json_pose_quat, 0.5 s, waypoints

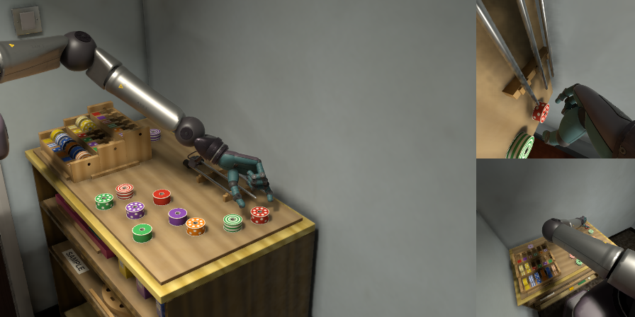R 632 -323 59, -18 -78 -60, 98 -17 -7, 43, tips 15 7 124, 15 86 125, 6 44 74, -10 40 66, -21 39 60. Base. Camera -114 -1224 784, 54 70 -46, 79 -61 0
{"arm": {"position": [0.632, -0.323, 0.059], "rotation": [0.265, 0.673, 0.587, -0.363], "gripper": 0.043, "thumb": [0.015, 0.007, 0.124], "index": [0.015, 0.086, 0.125], "middle": [0.006, 0.044, 0.074], "ring": [-0.010, 0.040, 0.066], "little": [-0.021, 0.039, 0.060]}, "base": [0.000, 0.000, 0.000]}

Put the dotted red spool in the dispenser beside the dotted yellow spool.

{"arm": {"position": [0.635, -0.331, 0.053], "rotation": [0.273, 0.668, 0.584, -0.371], "middle": [0.006, 0.044, 0.075], "little": [-0.021, 0.039, 0.059]}, "base": [0.000, -0.001, 0.000]}
